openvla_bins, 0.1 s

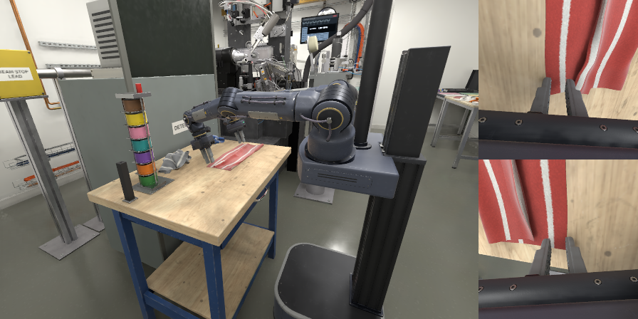R 15 -117 1382, 34 92 20, -83 19 52, 20. L -145 5 1083, 33 92 21, 83 -18 -52, 20. Base. Camera 1247, -3 -93 -37

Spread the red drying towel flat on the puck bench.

126 128 129 128 128 128 46 126 127 129 128 128 128 45 128 128 128
